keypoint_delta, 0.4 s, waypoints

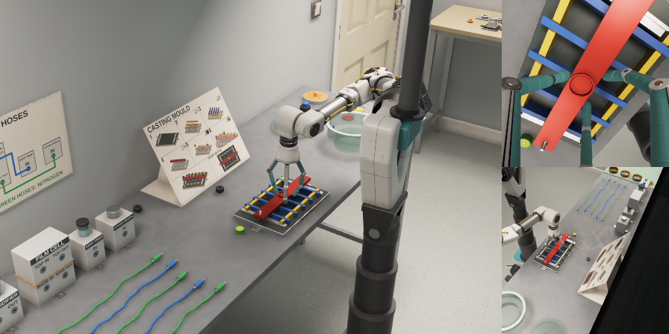R 121 1249 1941, -3 100 1, 83 3 -56, 54, tips 0 -32 201, 28 19 200, -28 19 200. Base. Camera 1298, 0 51 86, 100 0 0

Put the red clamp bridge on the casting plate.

R499487507488500508513500491t500490499i509504500m492503500 B500500500
